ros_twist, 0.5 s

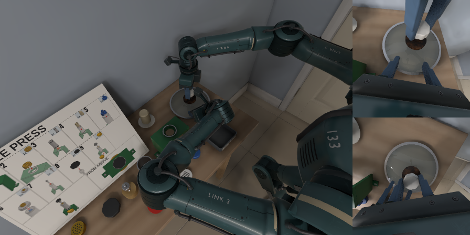R 570 7 852, 0 0 -100, 48 -88 0, 38. L 505 27 807, 65 -21 -73, -30 -95 1, 60. Base. Camera 200 394 1446, 44 -36 -82, -71 -70 -8

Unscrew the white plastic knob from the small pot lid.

right_twist: {linear: {x: 0.000, y: 0.000, z: 0.000}, angular: {x: 0.00, y: 0.02, z: 0.01}}
right_gripper: {position: 0.051}
left_twist: {linear: {x: 0.000, y: 0.000, z: 0.000}, angular: {x: 0.00, y: 0.00, z: 0.00}}
left_gripper: {position: 0.060}
cmd_vel: {linear: {x: 0.000, y: 0.000}, angular: {z: 0.000}}
